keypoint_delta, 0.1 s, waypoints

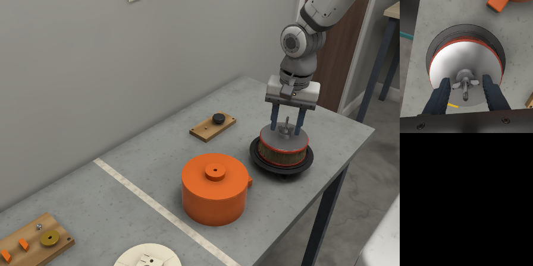R 212 515 711, 0 100 1, -95 0 32, 46. Base. Camera 632, 1 60 80, 100 -1 0

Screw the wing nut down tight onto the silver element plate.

R500500500502500533498500466 B500500500
